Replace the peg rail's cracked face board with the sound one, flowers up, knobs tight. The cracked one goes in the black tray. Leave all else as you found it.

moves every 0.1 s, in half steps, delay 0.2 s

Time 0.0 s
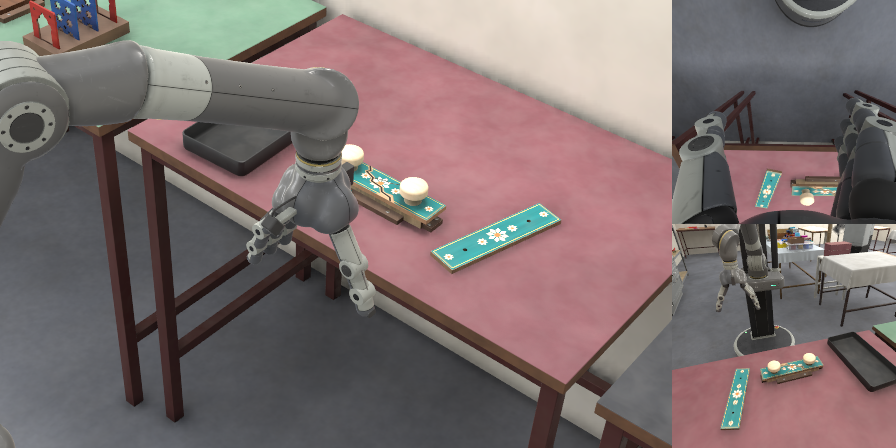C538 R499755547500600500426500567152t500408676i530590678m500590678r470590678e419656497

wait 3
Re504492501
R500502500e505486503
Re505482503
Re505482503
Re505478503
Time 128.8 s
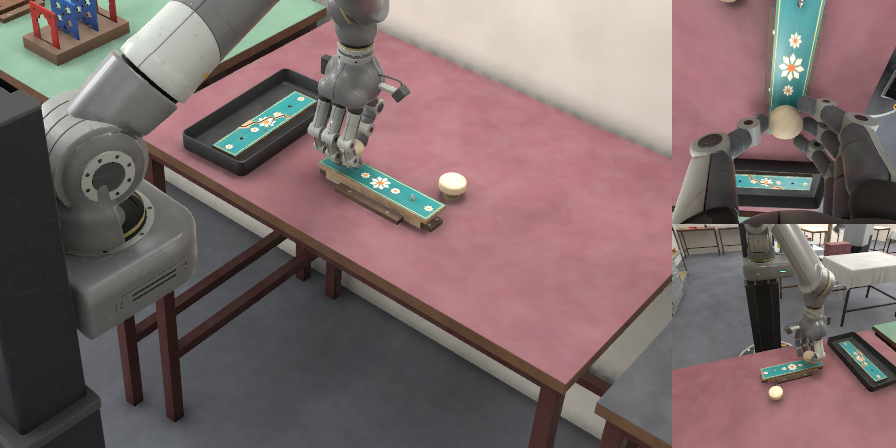C538 R513773651500600500441500419043t500468676i530525677m500534679r470526677e493640578

Rm500491498
hold
Rt500505499m500492498
Ri500501500r500501500
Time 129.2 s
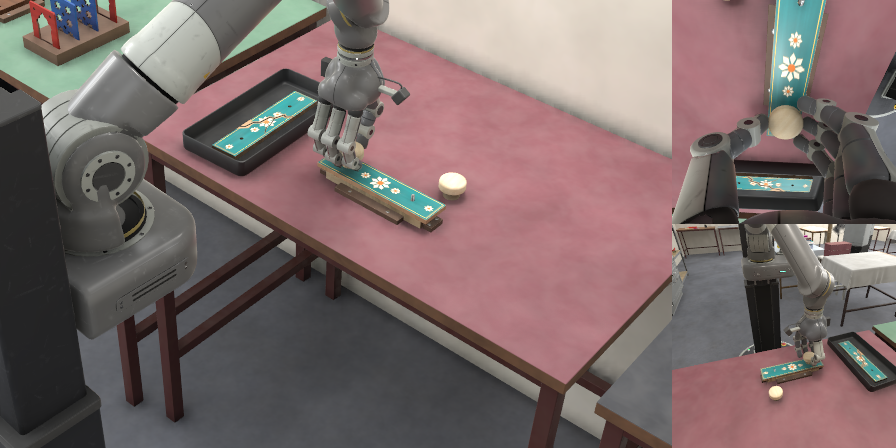C538 R513774651500600500441500419043t500468676i530525677m500534679r470526677e494640579

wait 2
R500502500m500490498
R500504500
R500506500t500506499i500499500r500499500
R500506500
R500502500500506500500
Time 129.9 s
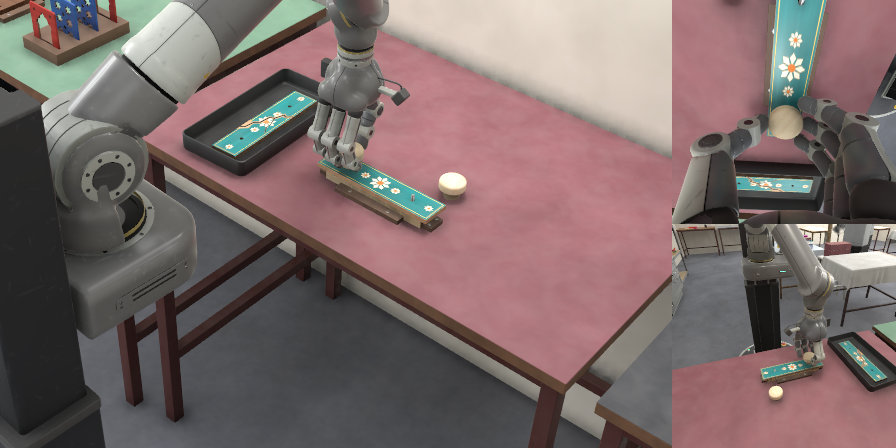C538 R513775651500600500441500419043t500468676i530526677m500534678r470527677e494640579

R500502500500518500500m500492499
R500502500500540500500
R500502498500562500500t500505499i500501500r500501500
R498502498500584500500m500492499
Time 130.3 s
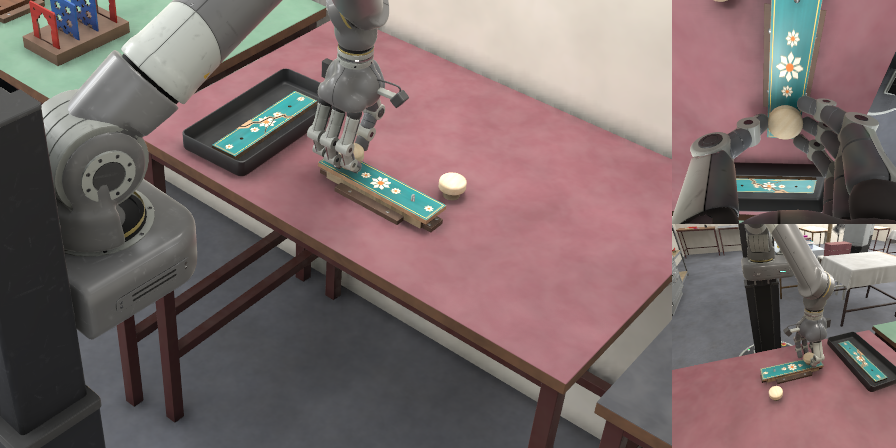C538 R513775651500600500436500423043t500468676i530525677m500534678r470526677e494641579

R498502498500600500500t500504499m500493499
R500502498500608500500i500501500
R500502498498612500500m500492498
R498502498498612500500t500506498
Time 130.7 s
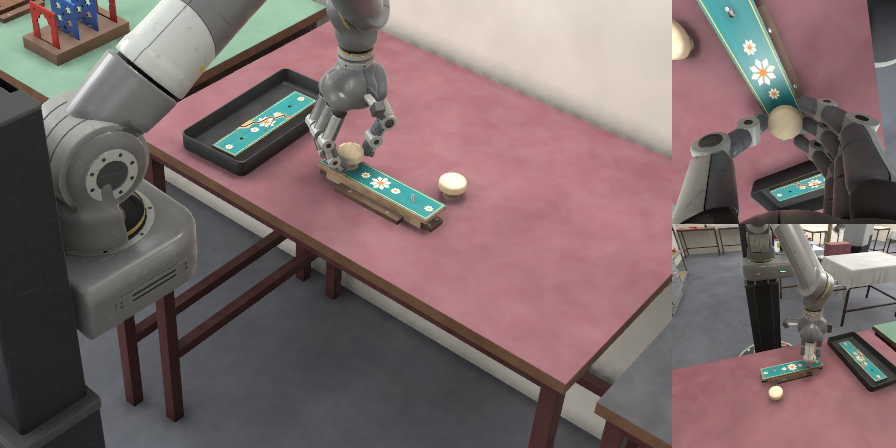C538 R514775651500600501403500474043t500467676i530526677m500534679r470526677e489639582

R498500498500612500500i500499500
R498500498500614500500t500508498r500499500
R498500498500614500500t500509498i500498500m500491499e461494529
R498500500500612500500t500509498m500490498r500498500
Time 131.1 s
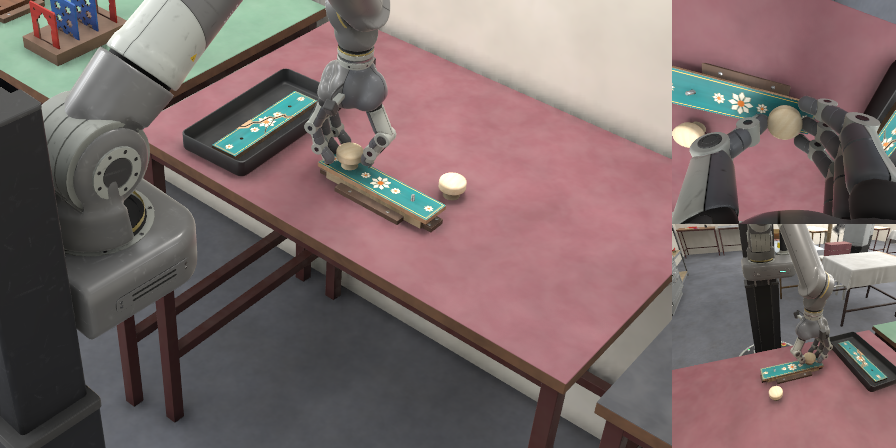C538 R514775650500600500418500557043t500467676i530527677m500533678r470527677e482637587

R498500500500612500500
R498500500500612500500t500508498m500492498
R498500502500612500500t500507498i500501500r500501500
R498500502498612500500t500506499
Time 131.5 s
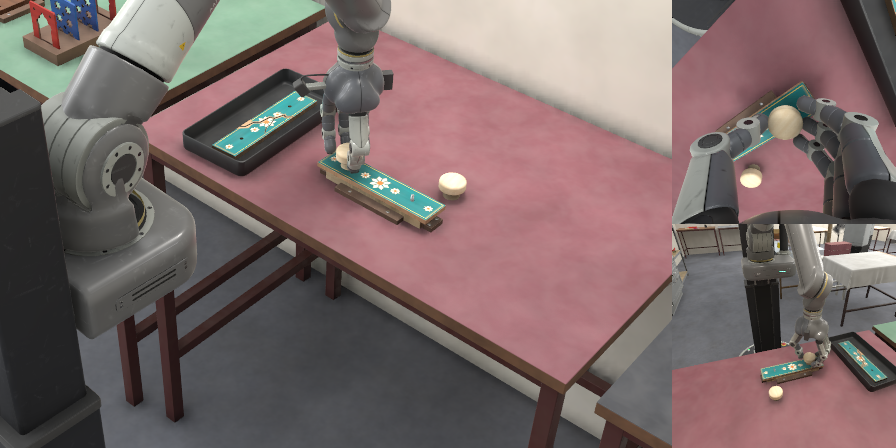C538 R513776650500600500491500600042t500468676i530525677m500533678r470525677e474636593

R498500502498612500500t500505499m500493499
R500502502500612500500i500501500r500501500
R500502502500612500500m500492499
R500500502500612500500
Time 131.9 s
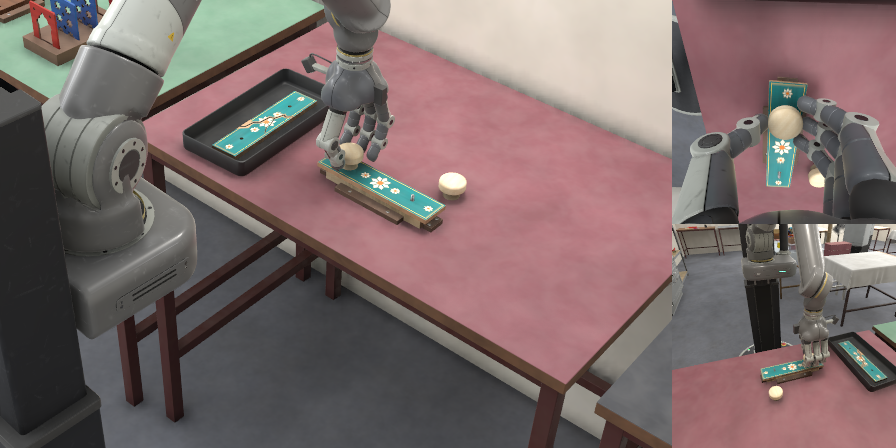C538 R513776650500600500571500571043t500468676i530526677m500534678r470526677e466636599

R500502502500612498500
R500502502498612498500
R500502500500612500500e453524531
R502502502500612500500
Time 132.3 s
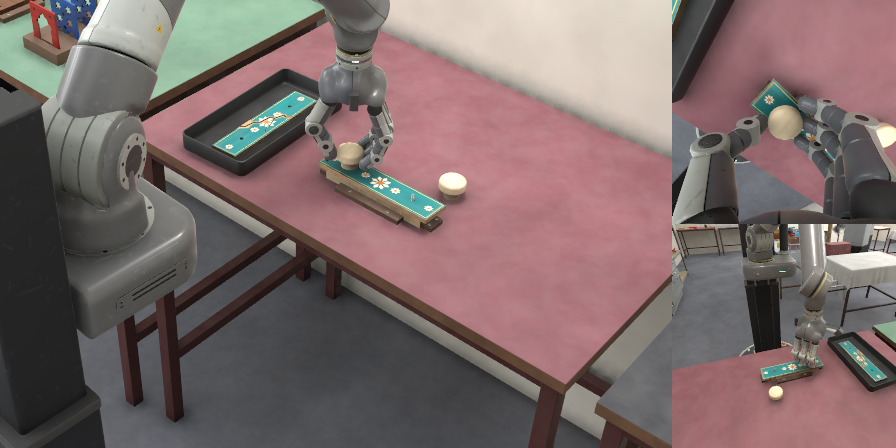C538 R513776650500600501600500491043t500468676i530526677m500534679r470526677e458638604

R502500500500612500500
R502500500500612500500
R502502500500612500500
R502502500500612500500
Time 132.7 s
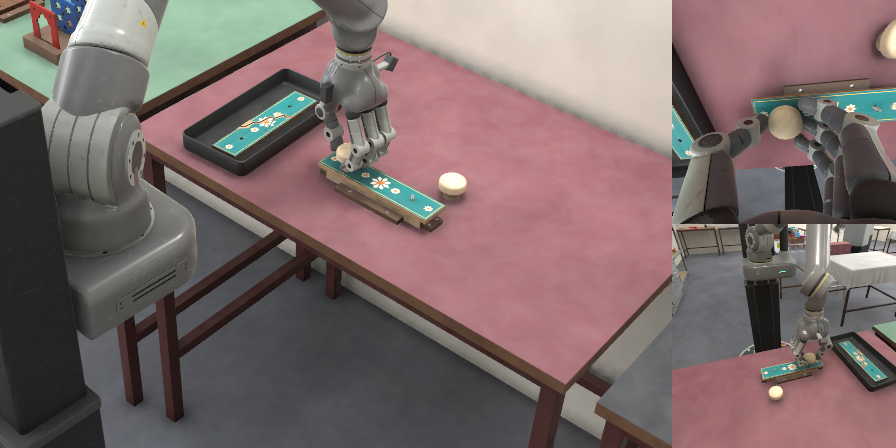C538 R513776651500600500558500418043t500468676i530526677m500534679r470526677e448644611

R502500498500612500500
R502500498500612500500
R502502498500612500500
R500502498500612500500
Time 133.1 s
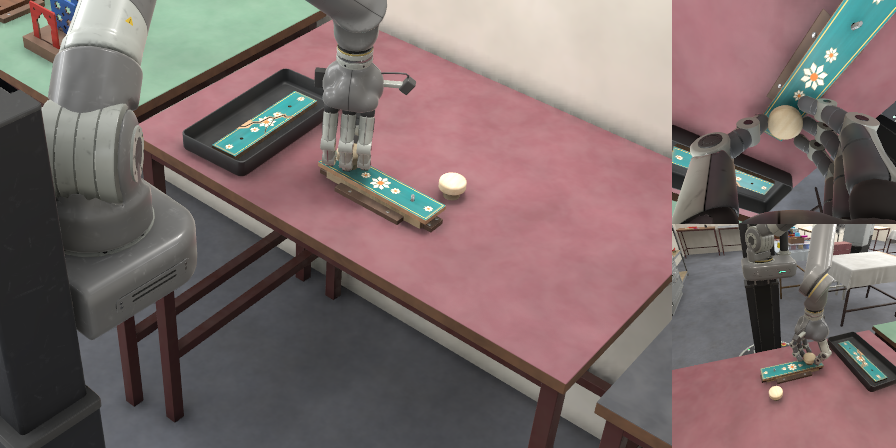C538 R513776651500600500474500403043t500468676i530526677m500534679r470526677e439651616

R500500498500610500500
R500502498500594500500
R500502498500570500500
R500500500500540500500
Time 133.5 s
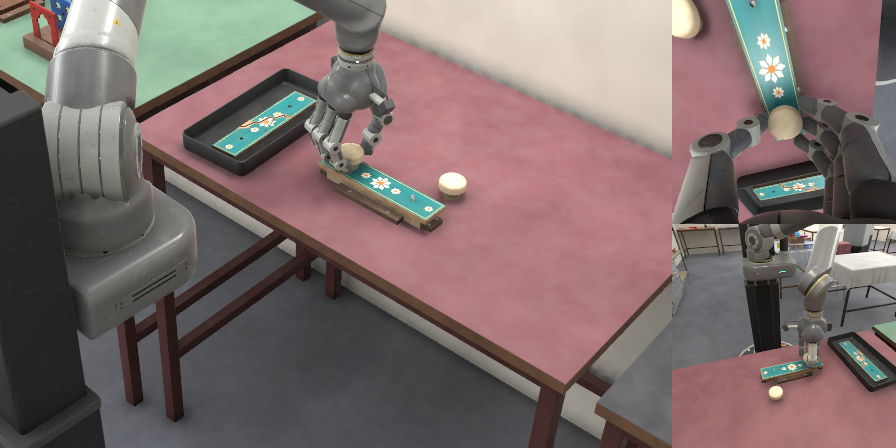C538 R513776650500600500410500457043t500468676i530526677m500534679r470526677e432660621

hold
hold
R498500498500496500500t500505499m500493498
R498500500500494500500t500502500m500497500
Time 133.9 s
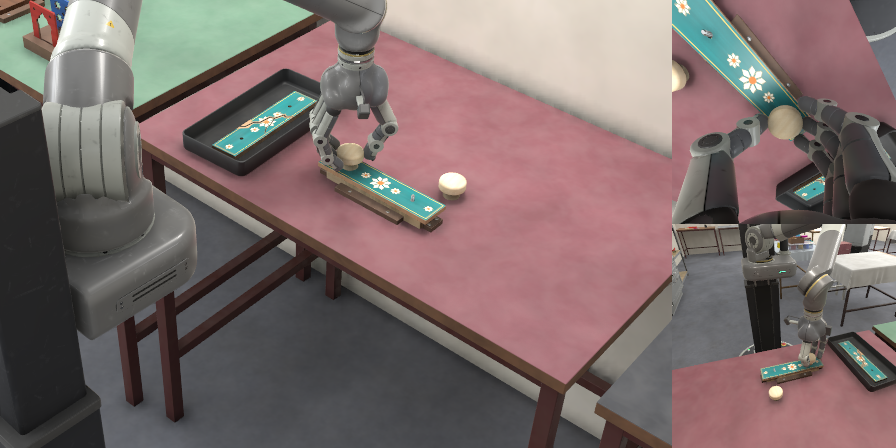C538 R514776650500600500400500490043t500468676i530526677m500534679r470526677e429664622

R496500499500488500500t500499500i500501500m500501500r500501500
R498500500500478500500t500498500i500502500m500502500r500502500
R498502500500458500500t500497500i500504500m500504500r500504500
R498500500500438500500t500496500i500505500m500504500r500505500
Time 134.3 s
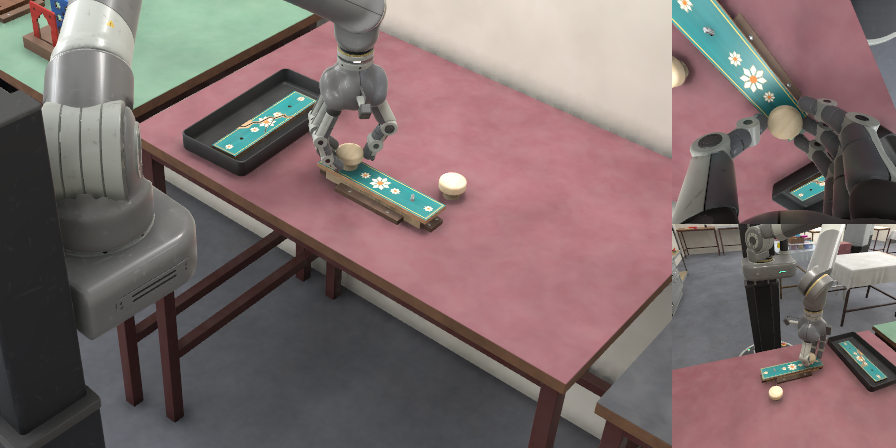C538 R513776650500600500401500485044t500467677i530527677m500534679r470527677e429663622

R500498498500414500500t500493499i500509500m500505499r500509500
R500498498500396500500t500495499m500502499
R502500500500390500500i500506500m500500499
R502500500500390500500t500499500m500499500r500503501
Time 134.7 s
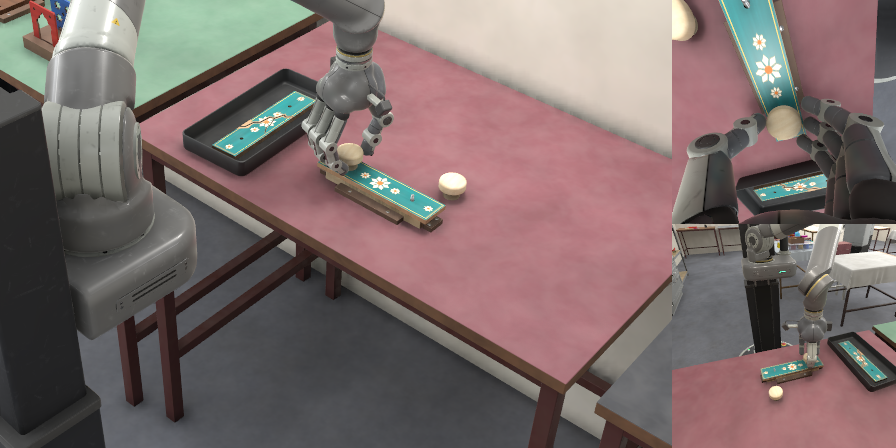C538 R513776650500600500419500442053t500462676i530532678m500538679r470532677e433657620

R500498500500388500500
R500498498500388500500
R500500498500388500500t500501500
R500500500500388500500
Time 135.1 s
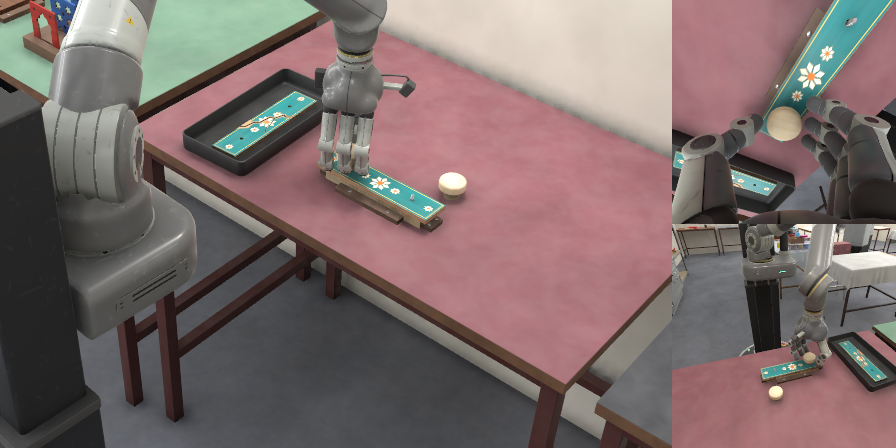C538 R513776650500600500491500400056t500459676i530538678m500539678r470538678e441649615

R502498500500390500500e535476479
R500498500500390500500
R500500500500390500500
R500500500500390502500
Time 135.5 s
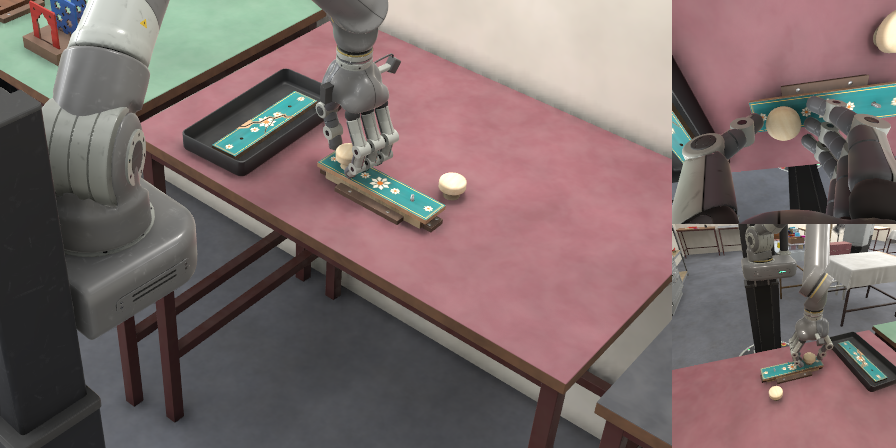C538 R513776650500600500571500429056t500459676i530538678m500538678r470538678e450642610

R500500500500388502500
R502498500500388500500
R500498500500390500500
R500500500500390502500
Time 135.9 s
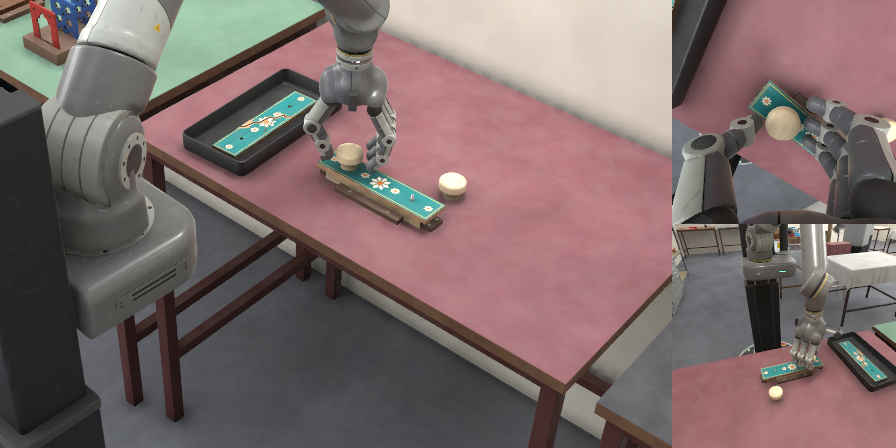C538 R513776650500600500600500508056t500460676i530538678m500538678r470538678e459638604

R500500500500390502500
R500500500500390500500
R498500500500388500500
R498500500500388502500
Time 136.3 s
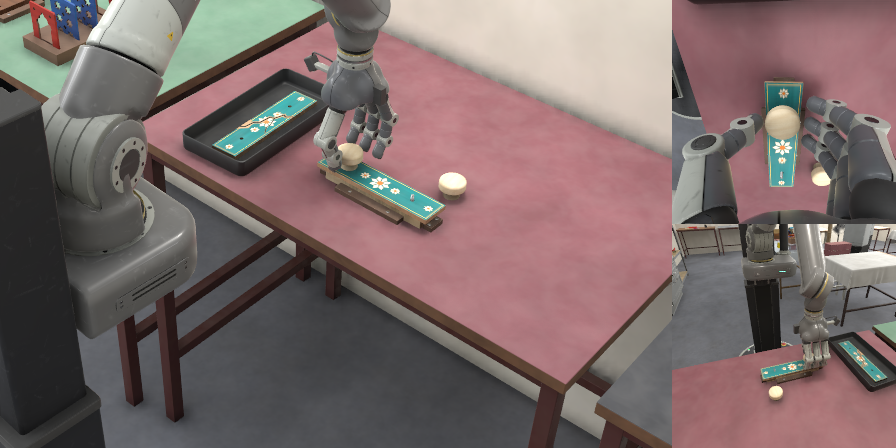C538 R513776650500600500559500581056t500460676i530538678m500538678r470538678e468636598

R500500500500390502500
R500500500500390500500
R498500500500390500500e527502479
R498500498500388500500
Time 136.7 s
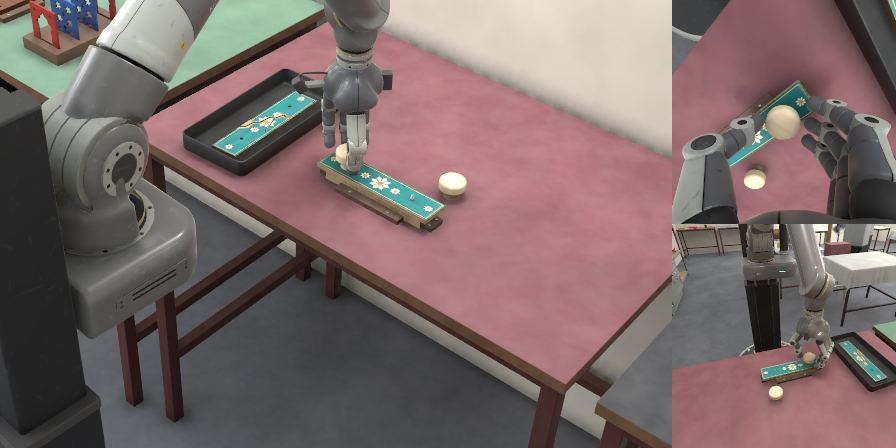C538 R513776651500600500466500594056t500460676i530538678m500538678r470538678e478636591

R500500500500388500500
R502500500500390500500
R500500500500390500500
R498498498500390500500
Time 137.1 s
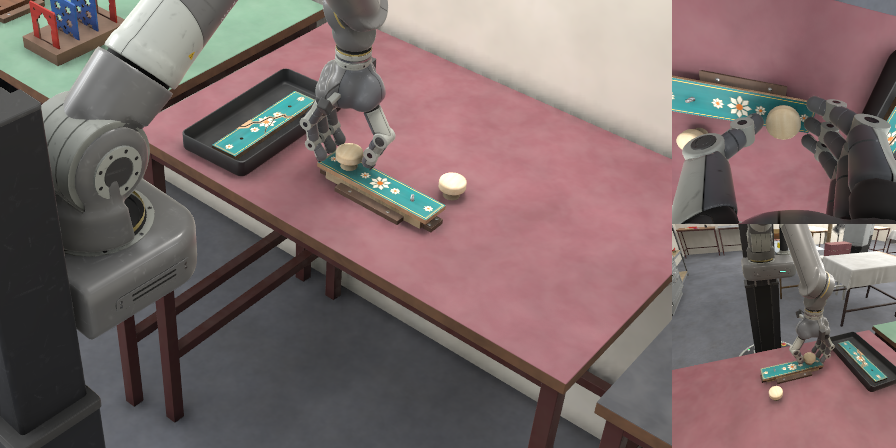C538 R513776650500600500411500545056t500460676i530538678m500538678r470538678e483637587

R500498498500390502500
R502500500500394502500
R500502500500412500500
R500500500500432500500
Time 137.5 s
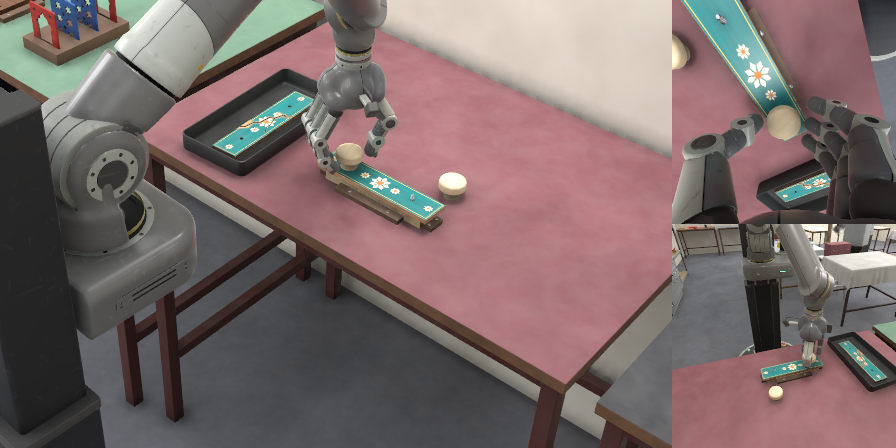C538 R513775650500600500408500461056t500460676i530538678m500538678r470538678e490639582

R498500500500460500500
hold
hold
hold
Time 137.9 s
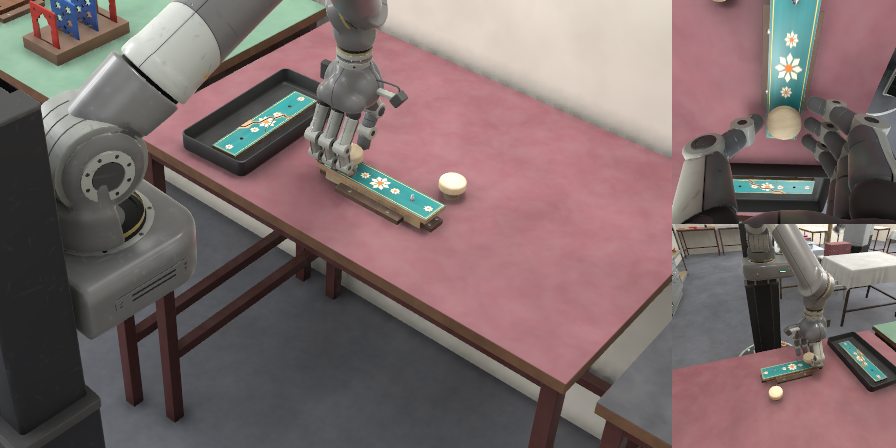C538 R513775650500600500440500420056t500460676i530538678m500538678r470538678e494641579

hold
Rt500503500i500497501m500497500r500496500
Rt500505500i500491501m500495500r500494500
R500500500500502500500t500505500i500496501m500495500
Rt500505500i500494500m500495500r500494500
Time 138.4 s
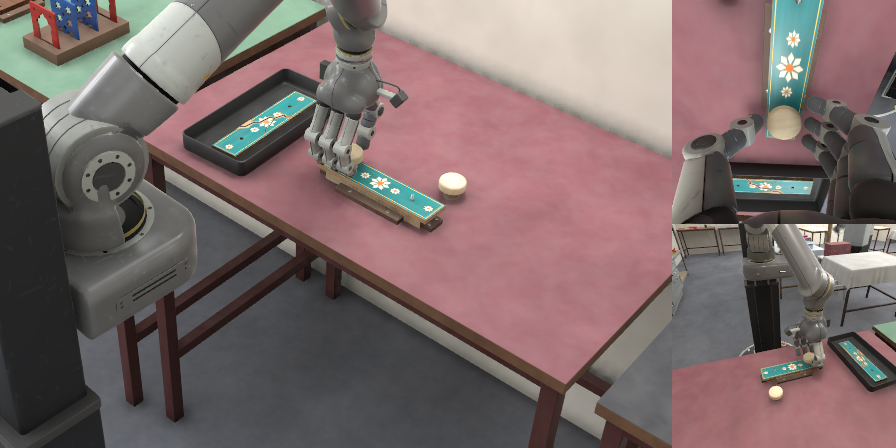C538 R513776650500600500440500420053t500461676i530537678m500537678r470537678e494641579

R502500500500504500500t500505500i500496500m500495500r500495500
R502498502500508500500t500502500i500499500m500499500r500499500
R502498502500516500500t500508498i500496499m500495499r500497499
R502500502500526500500t500516495i500492497m500491497r500493497
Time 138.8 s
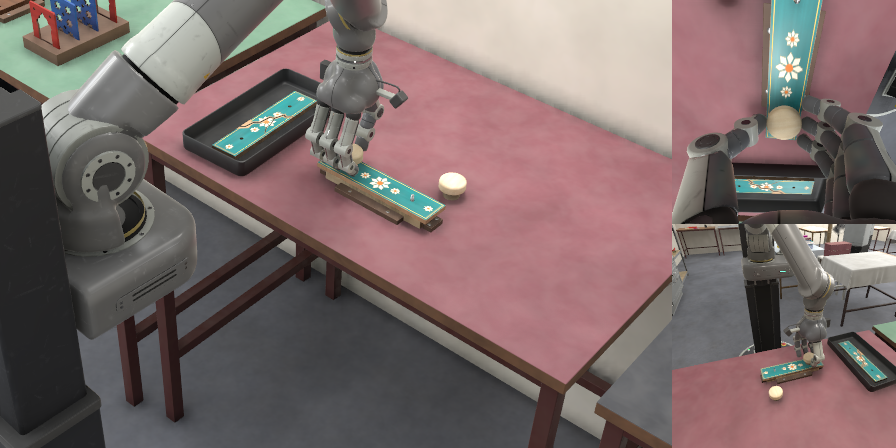C538 R513776650500600500439500421045t500465676i530531679m500533678r470530678e494641579

R500500500500548500500t500519494i500491497m500488497r500491497
R500500498500570500500t500514495i500494498r500494498
R498500498500590500500t500512497i500496500m500484497r500496500
R498500500500604500500t500509498i500499500m500486497r500499500e466486524
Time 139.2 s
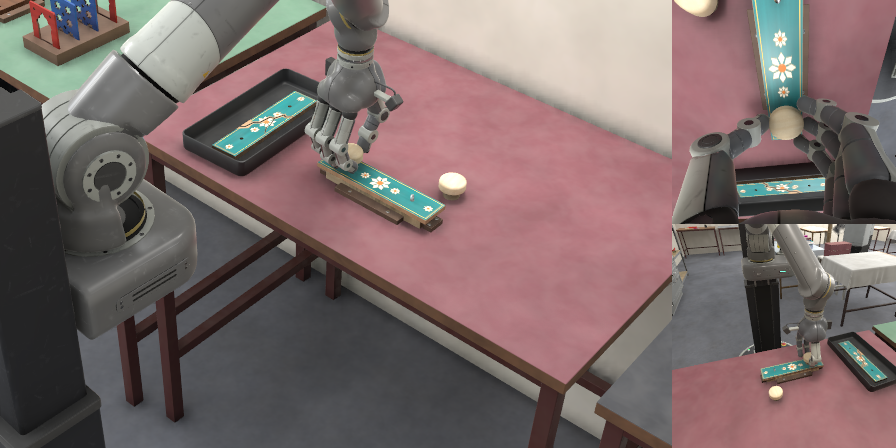C538 R514776651500600500422500437042t500470675i530523676m500535678r470524676e492640580

R498500500500610500500t500507499i500500501m500487498r500500501
R498500500500612500500t500506499i500502501m500489498r500502501
R498500500500610500500t500504499i500503501m500490498r500503501
R496500499500610500500t500503499i500503501m500492499r500503501
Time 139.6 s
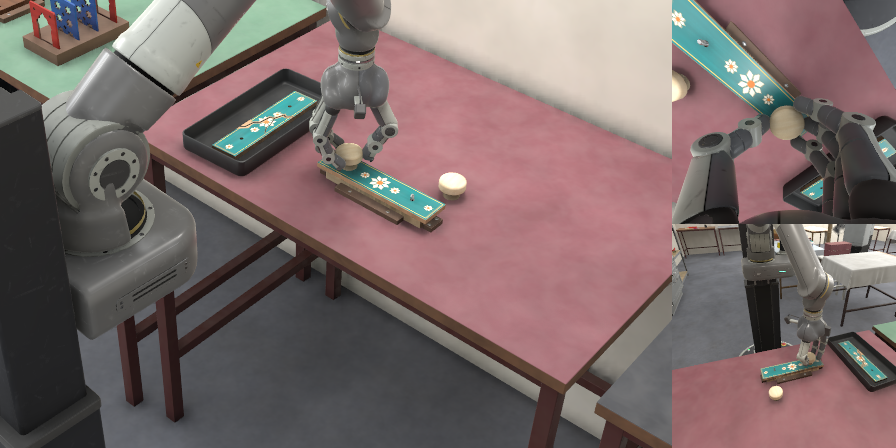C538 R514776650500600500400500509042t500470675i530521676m500535679r470521676e486638585

R496500499500610498500t500502500i500503501m500493499r500503501
R498500500498610500500i500503501r500503501
R498500500500612500500t500504499m500493498
R498500500500612500500i500501500r500501500
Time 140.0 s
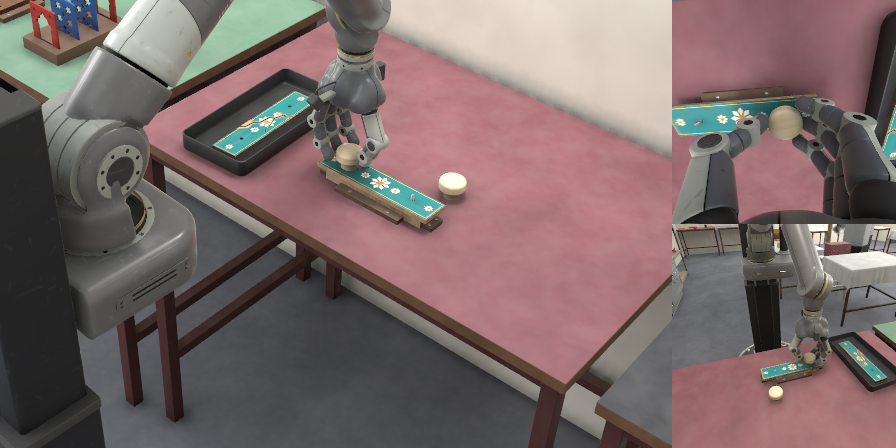C538 R513776650500600501441500581043t500468676i530524677m500534679r470524677e479636589

R498500500500610500500
R500500500500610500500m500493499
R500500500500610500500t500505499i500499500
R498500502500610500500t500506499m500492499r500499500
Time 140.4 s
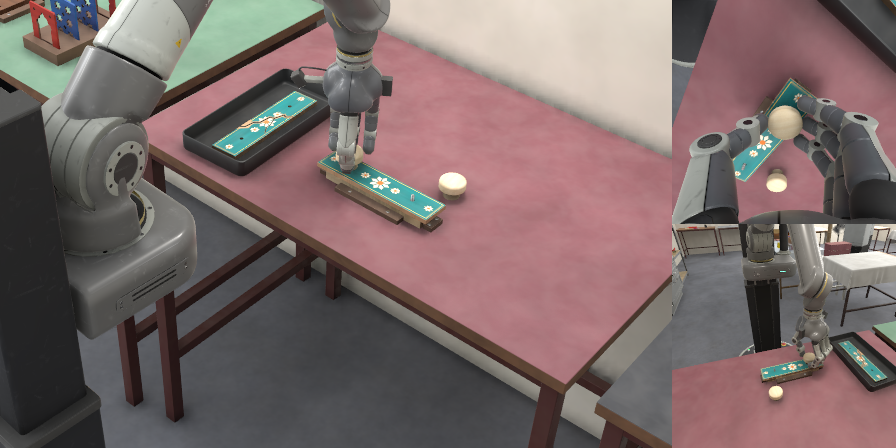C538 R513776650500600500523500597043t500467676i530525678m500534678r470526678e472636595

R498500502500610500500
R500500502500610500500t500507498m500491498e455512531
R500500502500610500500t500506499m500492499
R500500502498610500500t500505499m500493499
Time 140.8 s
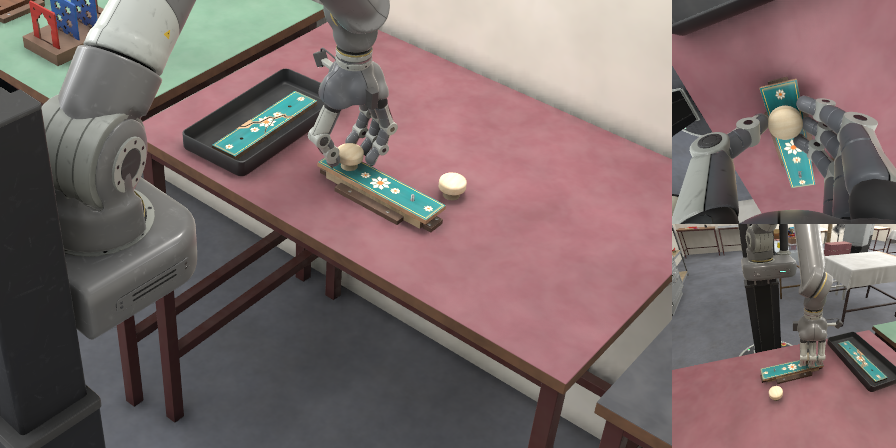C538 R513776650500600500589500546043t500468676i530525678m500534679r470526677e464637600

R500500500498610500500t500504499
R502500500500610500500t500503499i500501500r500501500
R500500500500610500500
R500500500500610500500t500503499m500494498
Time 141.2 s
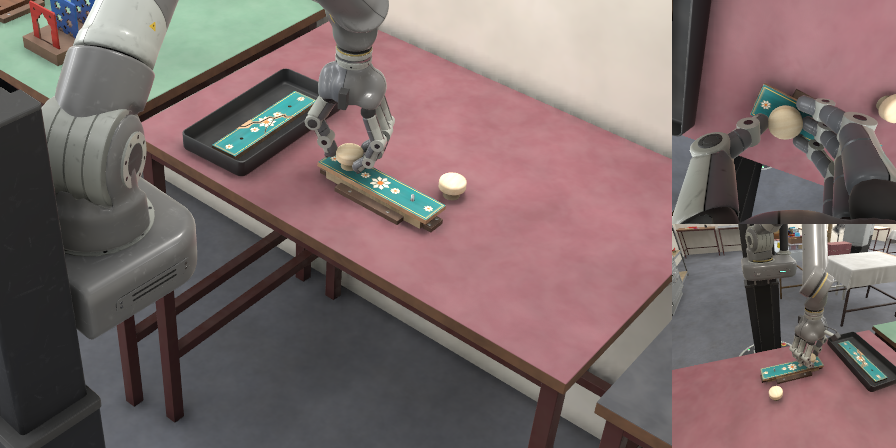C538 R513776650500600500593500463043t500468676i530525678m500534679r470525677e454640607

R502502500500610498500m500493498
R502500500500610500500t500505499
R500500500500610500500t500506499i500499500m500492499r500499500
R502500500500610500500t500507498
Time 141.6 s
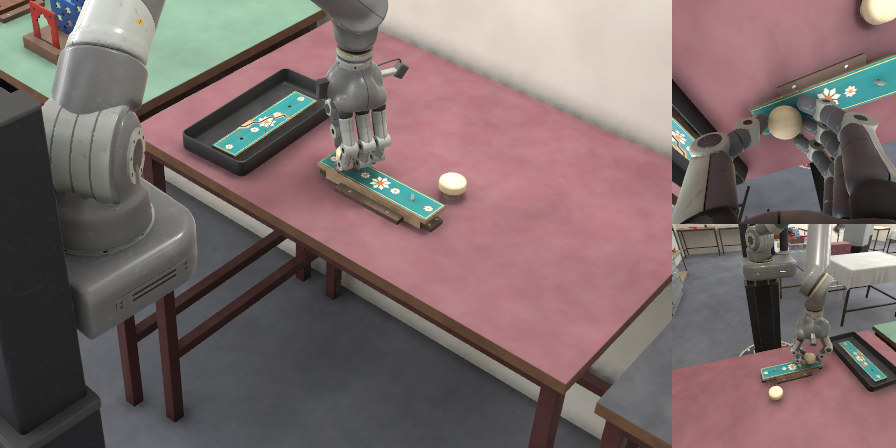C538 R513776651500600500532500405043t500467676i530525678m500533678r470526677e445646612

R500500500500610500500i500498499m500491498
R500500500500610500500m500492499
R500500498498610500500t500505499i500500499
R500500498498606500500t500504499i500501500m500493498
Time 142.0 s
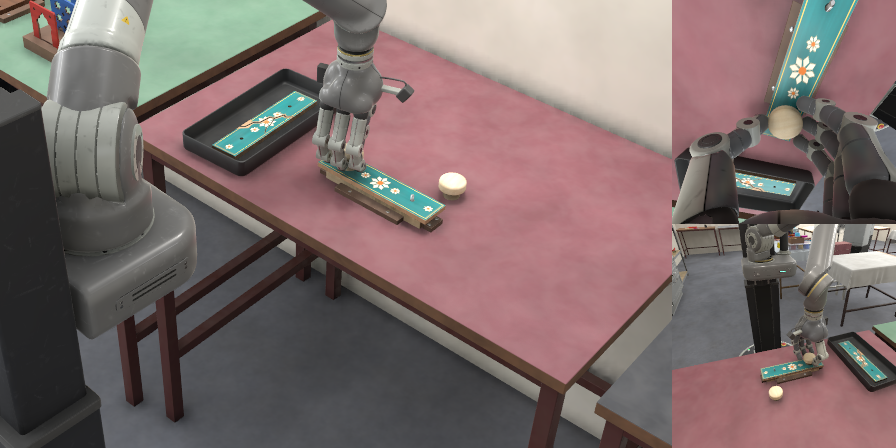C538 R513776651500600501450500414043t500468676i530525678m500534679r470525677e437653618

R500502498500590500500
R500500500500568500500
R500500500500538500500t500505499m500492498
R500500500t500506499m500491498
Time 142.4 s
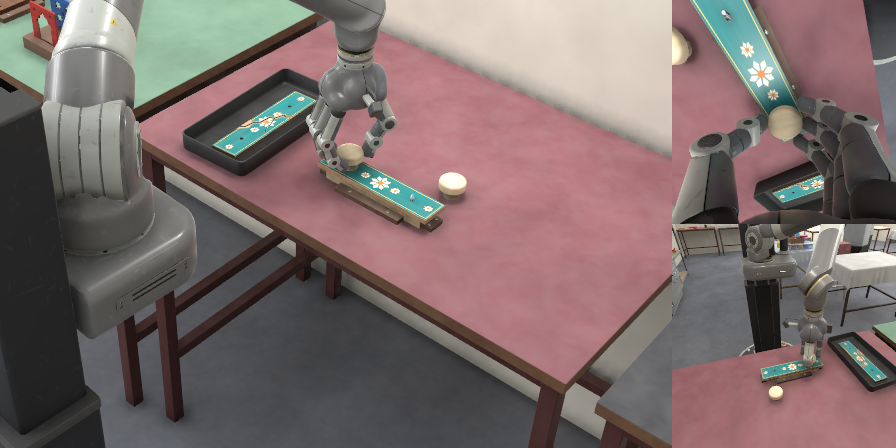C538 R513776650500600500403500475043t500467676i530524677m500533679r470525677e430662622

Rt500507498i500499500
hold
Rt500505499m500494499
R498500500500498500500t500502500i500501500m500498500
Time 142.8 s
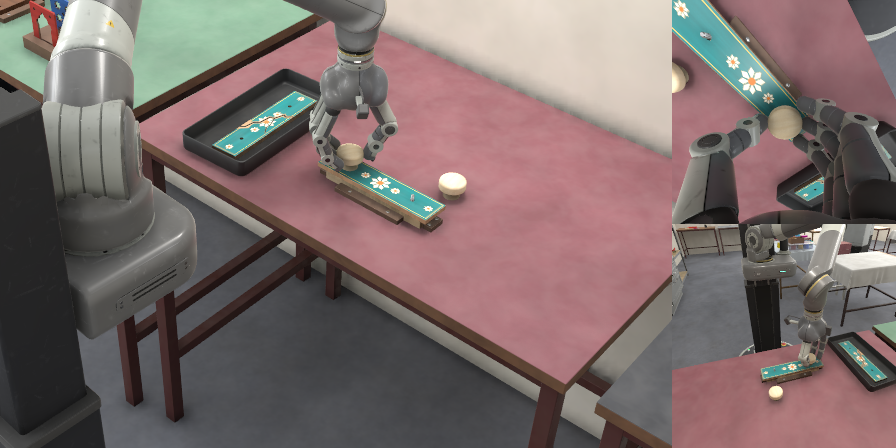C538 R513776650500600500400500491043t500467676i530524677m500533678r470525677e429664622

R498500500500494500500t500499500m500501500r500501500
R496500499500488500500t500498500i500503500m500502500r500503500
R496500499500478500500t500497500i500504500m500504500r500504500
R498500500500458500500t500496500i500505500m500505500r500505500
R500500500500438500500t500493500i500510501r500510501
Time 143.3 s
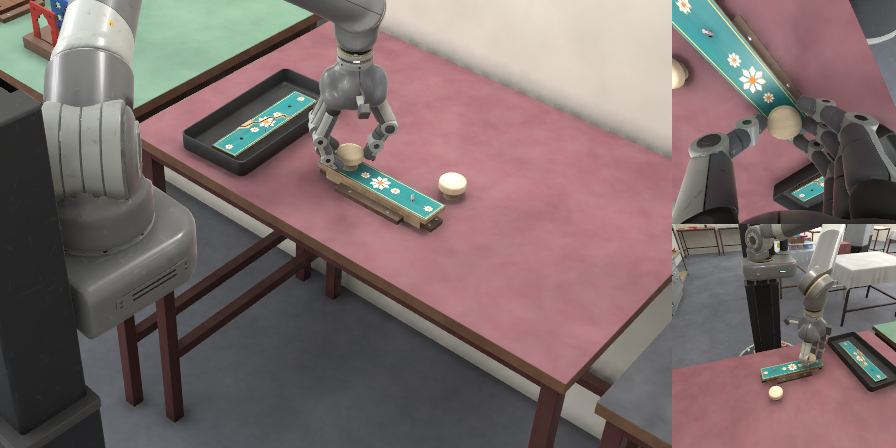C538 R513776650500600500401500486046t500465676i530525677m500534679r470526677e429663622

R500500500500414500500i500509501m500501500
R500498498500396500500t500497500i500508501
R500498498500390500500r500503500e530462482
R502498498500388500500t500501499
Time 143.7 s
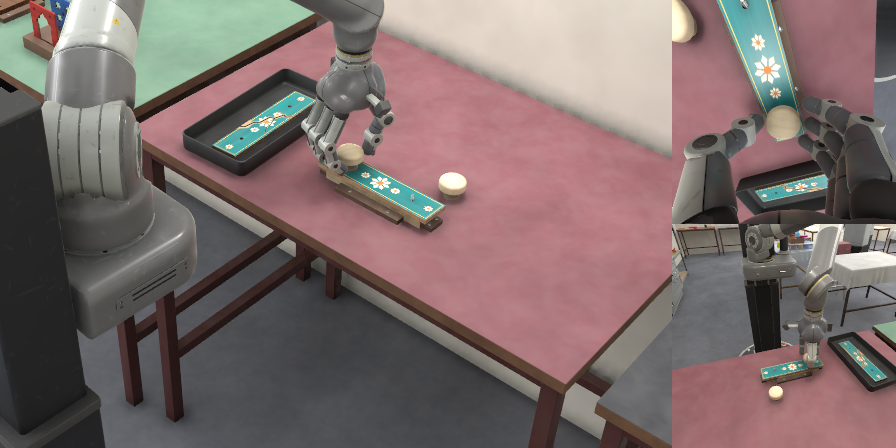C538 R513776650500600500418500443056t500460676i530534678m500539679r470535678e433658620

R500500500500388500500t500501500
R502500500500388500500
R500500498500388500500
R500498500500388500500
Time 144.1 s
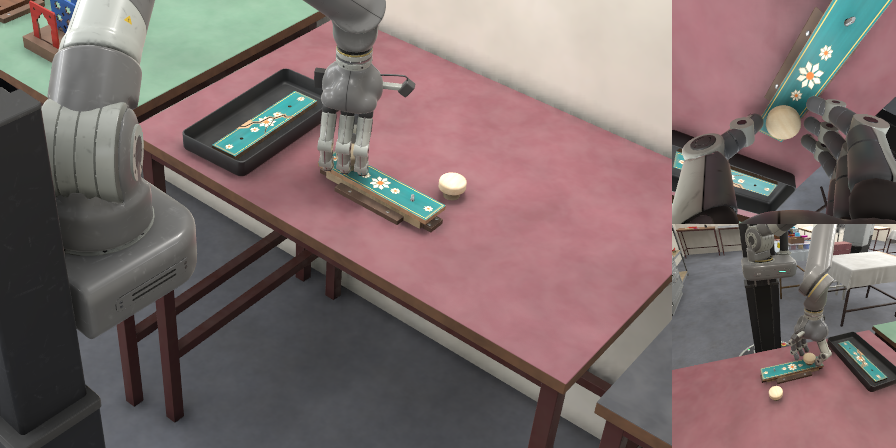C538 R513776650500600500490500400056t500459676i530538678m500538679r470538678e440649615

R500498500500388502500
R502498500500388502500
R502500500500390500500
R500500500500390500500
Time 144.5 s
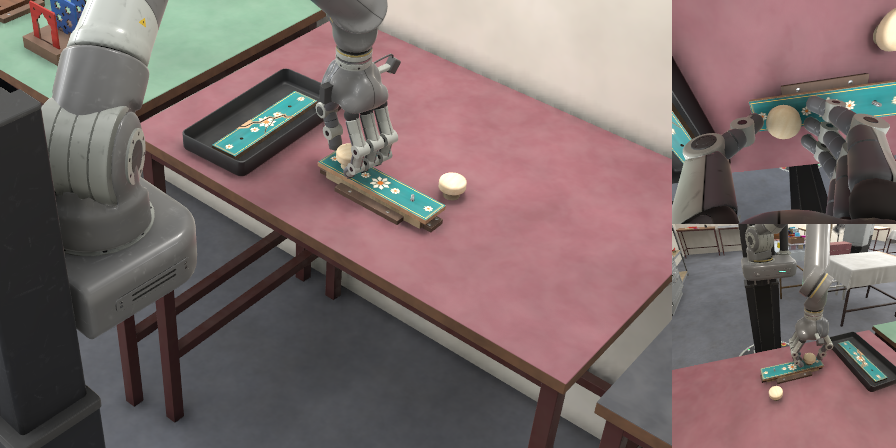C538 R513776650500600500570500429055t500460676i530538678m500538679r470538678e450643610

R498500500500388502500
R500498500500388502500
R502500500502388500500
R500500500502390500500
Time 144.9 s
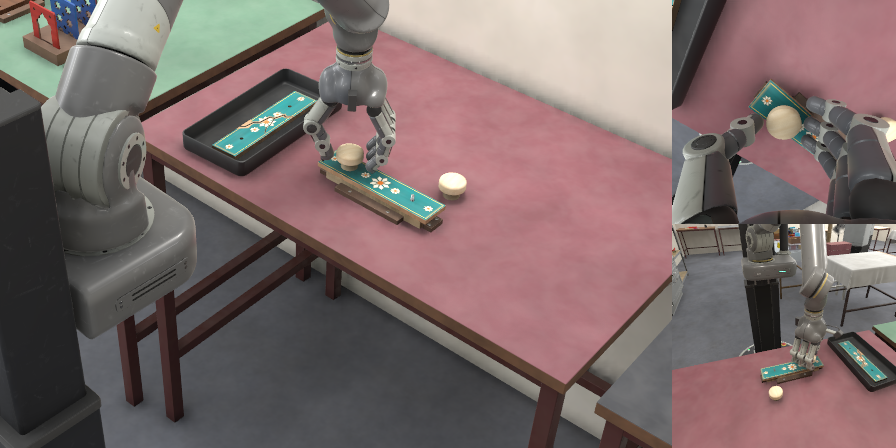C538 R513776650500600500600500507055t500460676i530538678m500538679r470538678e459638604

R500500500500390500500
R500500500500388500500
R498500500500388500500e531500480
R498500500498390500500
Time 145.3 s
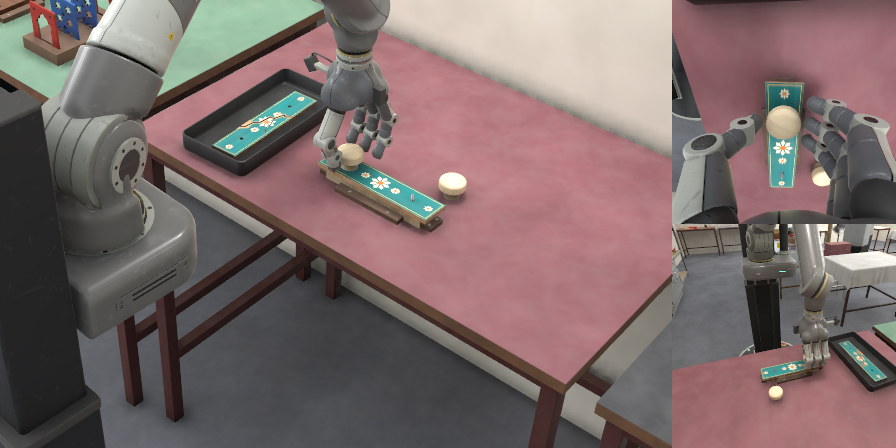C538 R513776650500600500559499581055t500460676i530538678m500538679r470538678e468636598

R498500500498390500500
R500500500500388502500
R500500498500388502500
R500500500500390500500
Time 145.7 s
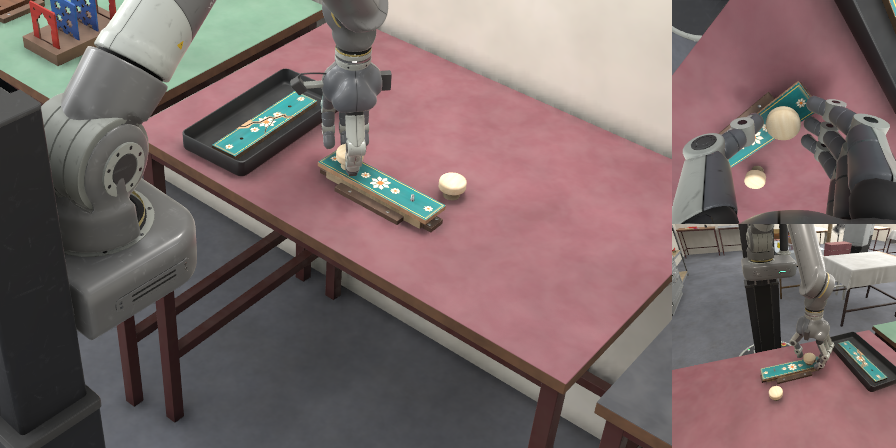C538 R513776651501600500476500597055t500460676i530538678m500538679r470538678e475636593

R498500500500390500500
R500500500500388500500
R500500498500388500500
R500500498500390500500
